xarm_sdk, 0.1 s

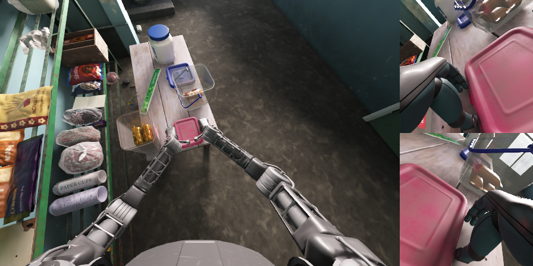R 580 -12 468, 10 3 -99, 96 25 10, 54, tips 13 12 124, 19 81 125, 4 81 125, -12 82 122. L 523 169 468, 8 7 -99, -94 -31 -10, 54, tips 13 -12 124, 19 -81 126, 4 -81 125, -12 -82 122. Base. Head 0 69. Camera 216 0 1311, 36 0 -93, 0 -100 0
right.set_servo_cartesian([580.5, -11.6, 468.2, 174.1, -0.4, 104.6])
right.set_gripper_position(476)
right.move_thumb(12.9, 12.1, 124.3)
right.move_index(18.9, 80.9, 125.1)
right.move_middle(4.1, 80.9, 124.9)
right.move_ring(-12.4, 81.8, 121.8)
left.set_servo_cartesian([522.5, 169.3, 468.1, -174.4, 2.1, -71.4])
left.set_gripper_position(478)
left.move_thumb(12.9, -12.2, 124.4)
left.move_index(18.9, -81.0, 125.5)
left.move_middle(4.1, -81.3, 124.8)
left.move_ring(-12.5, -81.9, 121.7)
base.move(0.0, 0.0, 0.0)
head.move(0.0, 68.8)

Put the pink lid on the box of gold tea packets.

right.set_servo_cartesian([576.6, -7.3, 467.1, 174.1, -0.7, 105.0])
right.set_gripper_position(472)
right.move_thumb(18.5, 13.1, 125.2)
right.move_index(21.9, 81.9, 125.3)
right.move_middle(4.1, 81.1, 124.9)
right.move_ring(-12.5, 81.6, 121.7)
left.set_servo_cartesian([521.3, 165.2, 468.0, -174.4, 1.8, -71.9])
left.set_gripper_position(476)
left.move_thumb(17.8, -13.2, 124.7)
left.move_index(21.2, -81.7, 125.9)
left.move_middle(4.1, -81.5, 124.9)
left.move_ring(-12.5, -81.7, 121.7)
base.move(0.0, -0.1, 0.0)
